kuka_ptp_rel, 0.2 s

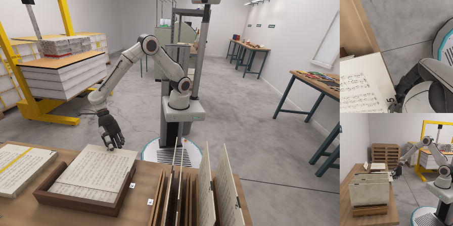R joints 68 37 100 -111 -71 -101, 475 -428 36, 90 39 -20, -23 3 -97, 1, tips 20 56 176, 29 77 178, 5 80 179, -18 74 173, -39 76 155. Torso joints 453. Camera 1087 -243 616, -85 15 -51, 14 99 5

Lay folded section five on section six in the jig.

PTP_REL {A1 0.08, A2 0.17, A3 -0.07, A4 -0.01, A5 0.02, A6 -0.13}
GRIP(3.6)
SET_thumb({thumb_x -0.2, thumb_y -2.6, thumb_z -0.5})
SET_index({index_x 0.1, index_y 2.2, index_z -0.4})
SET_middle({middle_x 0.3, middle_y 1.4, middle_z 0.3})
SET_ring({ring_x 0.0, ring_y 2.1, ring_z 0.1})
SET_little({little_x -0.1, little_y 2.4, little_z 0.0})
